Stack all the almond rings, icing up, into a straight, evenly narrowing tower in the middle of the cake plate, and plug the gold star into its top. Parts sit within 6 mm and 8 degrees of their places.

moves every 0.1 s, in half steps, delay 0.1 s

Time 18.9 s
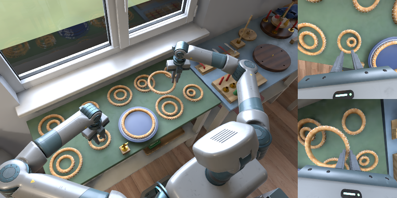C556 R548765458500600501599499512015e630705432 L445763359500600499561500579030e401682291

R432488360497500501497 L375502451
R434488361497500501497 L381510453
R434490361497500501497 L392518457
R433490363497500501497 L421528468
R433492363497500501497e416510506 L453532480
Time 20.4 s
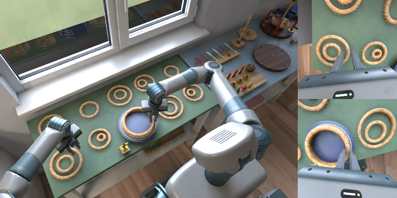C556 R515766392500600500599500512015e589710432 L417769348500600500561500579030e397686267

hold
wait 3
R506498502
L504496500
hold
hold
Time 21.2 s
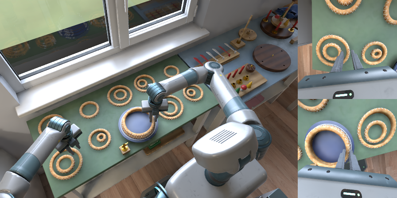C556 R516766392500600500599500512015e590710432 L417769348500600500561500579030e397686267

R502498501
hold
hold
R501500498501500498500
R501502498
R501504498499500497500
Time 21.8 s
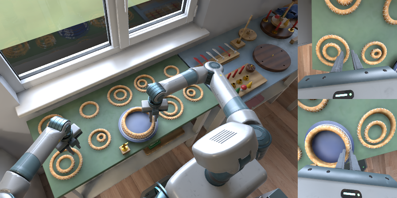C556 R516766392501600500599499512015e590710432 L417769349500600500561500579030e397686267

R501506498
hold
hold
hold
R503500499501500498514
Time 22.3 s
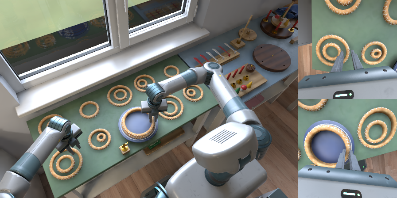C556 R515767392501600500599499512015e589710432 L417769349500600500561500579030e397686267

hold
hold
hold
R503496499
R503486499
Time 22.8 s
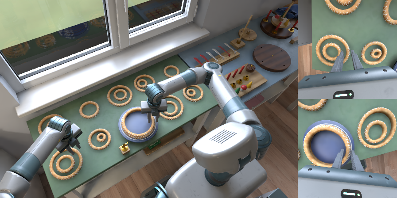C556 R515767392502600500599498512029e588710432 L417769348500600500561500579030e397686267

R504472500e502464508
R515456510500498500500e513442513
R531450522500496500500e537440516
R556462543499490502500
R578480564499486502500 L503498499
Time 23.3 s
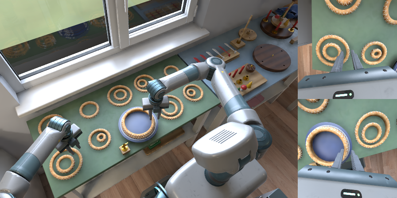C556 R518761394502600501599498514029e590703434 L417769348500600500561500579030e397686267

R593496578499484502500
R601506583499482502500
R603510584500482500500
R603510584502482501500
R603510584502482501500
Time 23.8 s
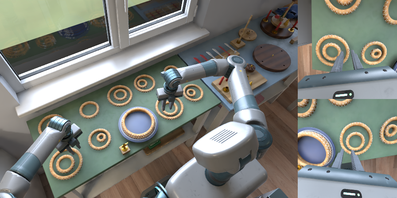C556 R537761410501600500597499525029e615700435 L417769349500600500561500579030e397686267

R601512583500482500500
R599520579500482500500
R589528573500484500500e594496472
R565534551
R538534529
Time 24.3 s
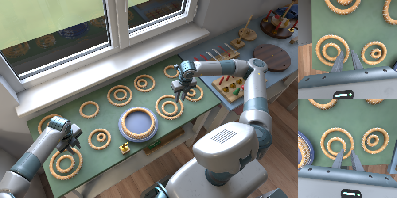C556 R556765427500600499593500537029e639700430 L417769349500600500561500579030e397686267

R517526511
hold
hold
hold
hold
hold
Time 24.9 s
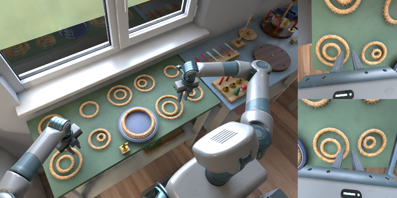C556 R559769429500600500592500538029e644701428 L417769349500600500561500579030e397686267

hold
R498498499
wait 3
R501510498502500501497
R501524498501500503497
R504538498
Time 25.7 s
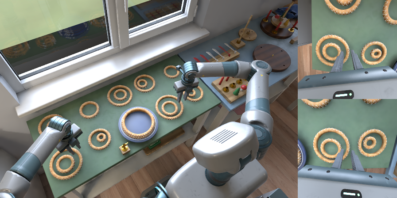C556 R559770429500600500592500538026e644701428 L417769349500600500561500579030e397686267

R504544498500500500497
R503540499500500500500
R501532498
R501520498
R501510498
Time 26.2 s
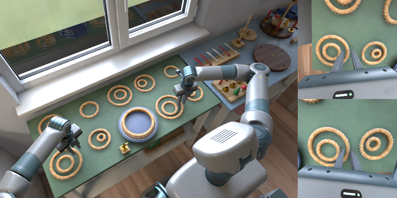C556 R559778429500600500592500538023e645705427 L417769349500600500561500579030e397686267

hold
hold
hold
R501500498500500500497
R501500498500500500497
R501498498500500500497
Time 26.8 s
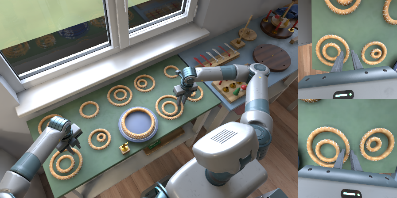C556 R559779429500600500592500538020e645705427 L417769349500600500561500579030e397686267

hold
R500498500500500500497
hold
R501498498500500500497
R501498498500500500497
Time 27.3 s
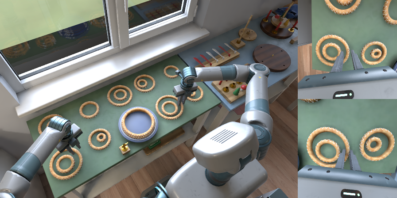C556 R559779429500600500592500538017e644705427 L417769349500600500561500579030e397686267

R501490498502500501497
R501478498502500501497
R494454494500500500497
R482428487500500500497
R464412475500500500497
R442410456500500500497
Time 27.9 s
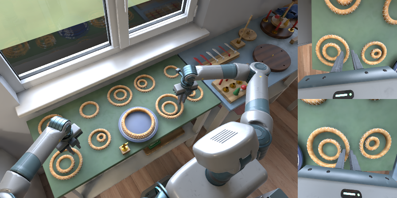C556 R558773428500600500592500538017e644703428 L417769349500600500561500579030e397686267

R423424442500500500497e414472531
R408442432500500500497e390476532
R400460427500500500497
R395476424499500502497
R393486423499500502497
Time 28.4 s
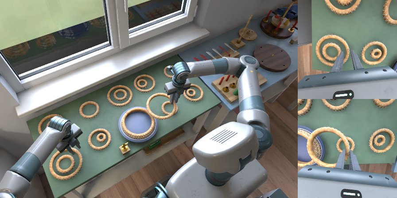C556 R543759418500600501592500538017e626698433 L417769349500600500561500579030e397686267

R392494420499500502497
R394500421499500502497
R398508426
R418518439
R446526459
